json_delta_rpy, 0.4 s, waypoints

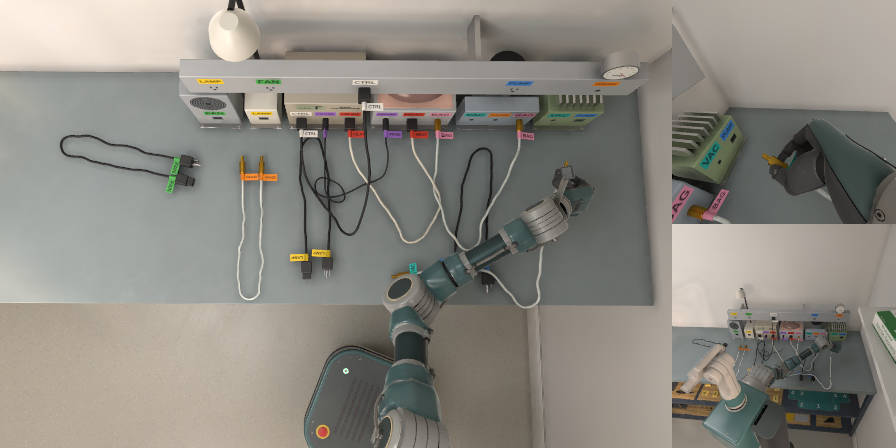R -134 -800 951, 21 -62 -75, -97 -25 -7, 1, tips 22 35 123, 16 57 125, 6 45 62, -10 43 56, -22 42 51. Base. Camera 266 -349 2125, 5 -13 -99, -93 -37 0

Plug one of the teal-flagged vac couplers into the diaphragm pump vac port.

{"arm": {"position": {"x": 15.6, "y": -79.7, "z": -51.3}, "rotation": {"roll": 6.5, "pitch": -1.3, "yaw": 9.4}, "grip": 0.00, "thumb": {"thumb_x": -0.8, "thumb_y": 27.8, "thumb_z": -12.9}, "index": {"index_x": 5.8, "index_y": -28.9, "index_z": -14.8}, "middle": {"middle_x": -0.1, "middle_y": -0.1, "middle_z": 0.7}, "ring": {"ring_x": -0.2, "ring_y": 0.3, "ring_z": -0.2}, "little": {"little_x": 0.5, "little_y": 0.0, "little_z": 0.0}}, "base": {"forward": 0.2, "left": 0.1, "turn_left": 0.0}}
